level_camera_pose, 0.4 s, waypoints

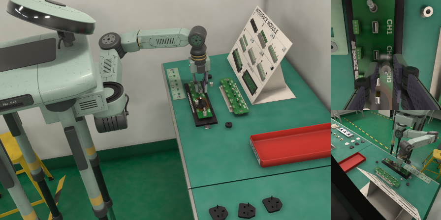R 58 884 1338, 0 100 0, 99 0 11, 22. Base. Camera 939, -7 59 80, 99 11 0
R515721585500600500599500511022 B500500500

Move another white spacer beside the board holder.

R515721585500600500599500511008
